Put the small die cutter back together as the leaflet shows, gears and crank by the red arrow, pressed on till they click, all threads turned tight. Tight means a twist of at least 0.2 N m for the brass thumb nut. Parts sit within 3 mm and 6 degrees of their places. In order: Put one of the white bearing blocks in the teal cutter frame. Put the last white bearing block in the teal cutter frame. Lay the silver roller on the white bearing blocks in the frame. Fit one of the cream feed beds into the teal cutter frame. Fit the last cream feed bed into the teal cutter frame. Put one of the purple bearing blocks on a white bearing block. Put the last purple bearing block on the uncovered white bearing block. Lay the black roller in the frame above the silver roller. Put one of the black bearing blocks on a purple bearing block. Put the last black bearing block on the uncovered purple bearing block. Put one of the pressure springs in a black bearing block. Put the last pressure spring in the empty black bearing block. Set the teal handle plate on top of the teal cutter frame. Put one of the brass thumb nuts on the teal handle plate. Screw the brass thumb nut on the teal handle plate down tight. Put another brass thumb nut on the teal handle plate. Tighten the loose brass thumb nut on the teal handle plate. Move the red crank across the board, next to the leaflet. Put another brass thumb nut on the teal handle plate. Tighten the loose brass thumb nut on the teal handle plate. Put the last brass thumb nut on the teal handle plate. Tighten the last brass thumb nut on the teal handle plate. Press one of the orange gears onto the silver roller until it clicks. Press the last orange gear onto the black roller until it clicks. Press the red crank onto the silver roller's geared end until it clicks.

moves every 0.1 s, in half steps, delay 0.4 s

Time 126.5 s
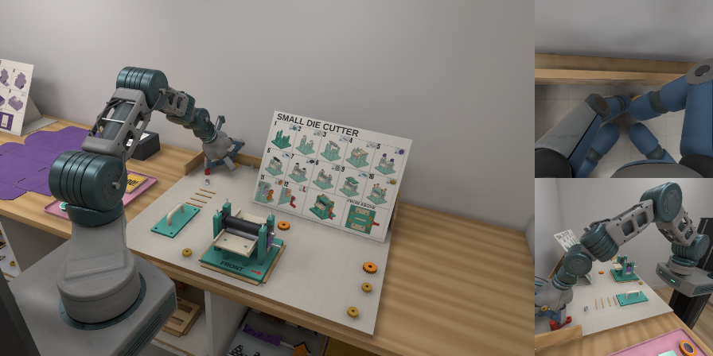C531 R472674552538582542548522415001t500501657i521500625m500521625r480500624e428579470

R519476496t500499501
R534490493
R545496490
R548500488
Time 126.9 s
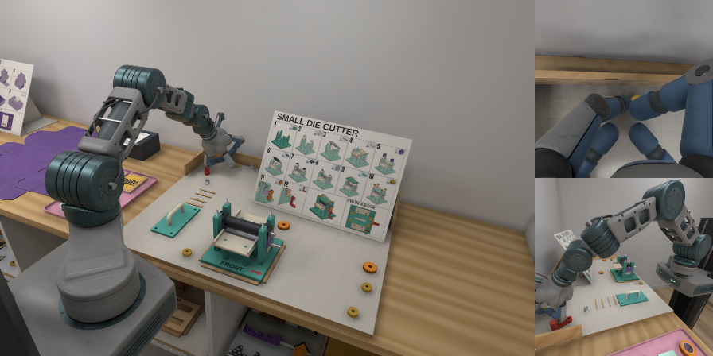C531 R472670552538582543548521415001t500501657i521500625m500521625r479500625e427577469

R545500487
R539500489
R527500493
hold
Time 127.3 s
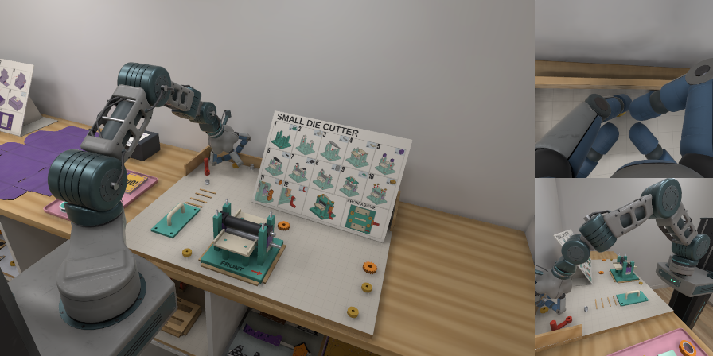C531 R479667551538582542548521415002t500500658i521500625m500521625r479500625e430576467

hold
hold
hold
R502508503
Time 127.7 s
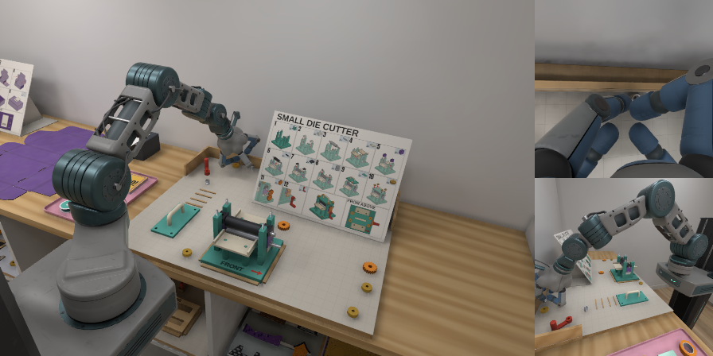C531 R486668549538582542548521415002t500500658i521500625m500521625r479500625e435575466

R503518505
R506522505
R505520504
R502518503
R501516502
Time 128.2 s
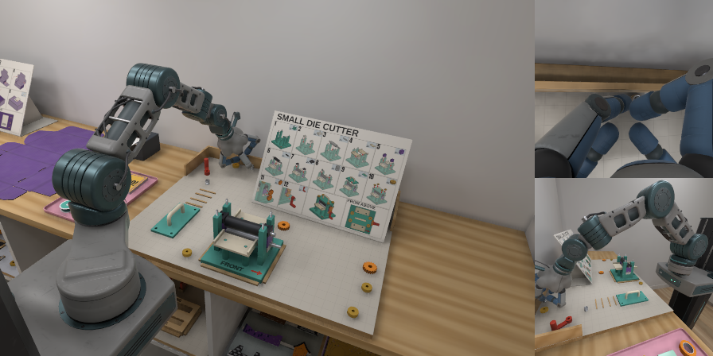C531 R486669549538582542548521415002t500500658i521500625m500521625r479500625e435576467

R504510499
R509502496
R513500491
R511500487
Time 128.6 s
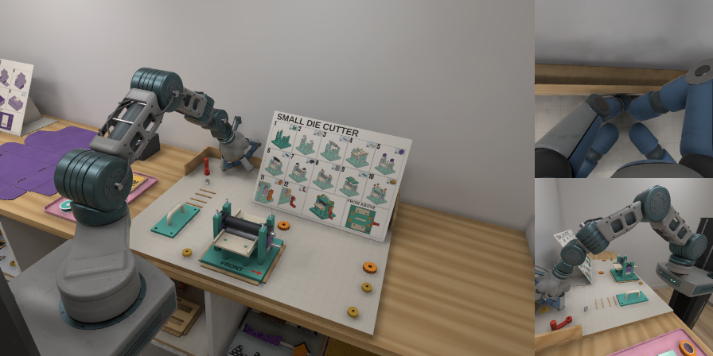C531 R487673550538582542548521415002t500500658i521500625m500521625r479500625e437579468

R508500484
R507500485
R508500487
R508500487
